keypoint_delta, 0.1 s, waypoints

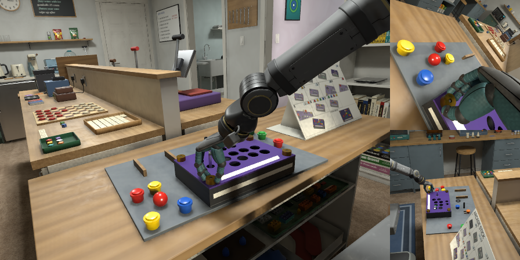R 19 277 498, 1 100 -2, -76 2 64, 18, tips 13 24 104, 20 55 105, 5 55 105. Base. Camera 358, -2 31 95, 100 6 0

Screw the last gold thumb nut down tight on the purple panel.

R499500498485500509515499499t502508498i499493498m501498499 B500500500
